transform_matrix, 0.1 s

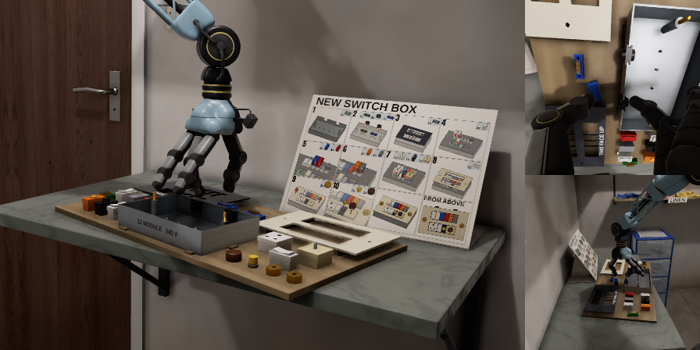R 714 -286 90, -3 -3 -100, -97 22 2, 59, tips 0 -42 176, 30 122 159, 0 40 178, -30 123 158. Camera -355 -970 374, 86 46 -20, 48 -88 4
matrix: -0.222 -0.975 -0.030 0.714 -0.974 0.223 -0.025 -0.286 0.031 0.023 -0.999 0.090; gripper: 0.059; thumb: 0.000 -0.042 0.176; index: 0.030 0.122 0.159; middle: 0.000 0.040 0.178; ring: -0.030 0.123 0.158

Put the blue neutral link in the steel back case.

matrix: -0.222 -0.975 -0.009 0.737 -0.975 0.223 -0.010 -0.322 0.012 0.006 -1.000 0.085; gripper: 0.062; thumb: 0.000 -0.044 0.176; index: 0.030 0.124 0.158; middle: 0.000 0.041 0.178
